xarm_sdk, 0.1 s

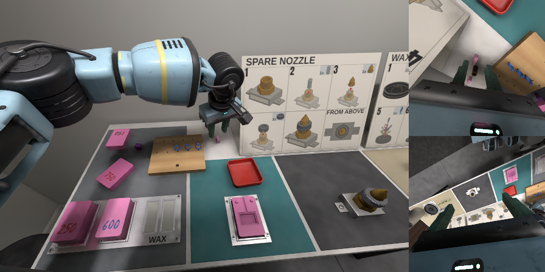R 298 -313 399, 0 0 -100, 0 100 0, 110. L 588 0 60, 16 1 -99, -53 85 -8, 38. Base. Head 6 45. Camera 212 8 409, 71 7 -71, 10 -100 0
right.set_servo_cartesian([297.5, -313.4, 399.3, 180.0, 0.1, -180.0])
right.set_gripper_position(850)
left.set_servo_cartesian([587.6, -0.1, 59.5, -175.7, 7.9, -147.3])
left.set_gripper_position(291)
base.move(0.0, 0.0, 0.0)
head.move(5.6, 44.9)

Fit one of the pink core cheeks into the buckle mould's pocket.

right.set_servo_cartesian([297.6, -313.3, 399.2, 180.0, 0.2, -180.0])
left.set_servo_cartesian([594.0, -1.3, 61.0, -175.4, 12.6, -158.4])
base.move(-0.1, 0.0, 0.0)
head.move(5.5, 44.9)
